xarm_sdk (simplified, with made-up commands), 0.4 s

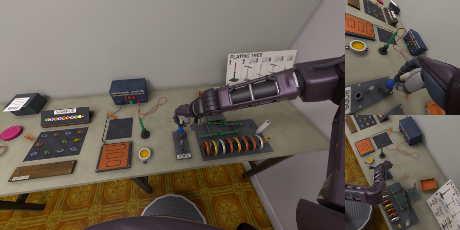R 436 9 127, 0 0 -100, 55 84 0, 21, tips 13 24 104, 20 57 105, 5 58 105, -8 33 49, -18 34 44. Base. Head 7 51. Camera 127 7 561, 63 8 -78, 13 -99 0
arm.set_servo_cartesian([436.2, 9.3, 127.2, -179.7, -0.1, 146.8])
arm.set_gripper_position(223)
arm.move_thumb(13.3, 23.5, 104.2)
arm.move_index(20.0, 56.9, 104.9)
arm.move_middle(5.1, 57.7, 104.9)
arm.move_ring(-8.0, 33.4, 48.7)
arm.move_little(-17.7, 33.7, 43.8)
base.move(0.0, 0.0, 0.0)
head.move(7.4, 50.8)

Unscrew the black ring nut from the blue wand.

arm.set_servo_cartesian([436.8, 10.4, 127.7, -179.7, 0.1, 128.7])
arm.set_gripper_position(324)
arm.move_thumb(13.3, 19.4, 104.5)
arm.move_index(20.2, 62.1, 105.1)
arm.move_middle(5.1, 62.9, 105.1)
arm.move_ring(-8.3, 33.5, 49.3)
arm.move_little(-17.5, 33.2, 45.6)
base.move(-0.1, 0.1, 0.0)
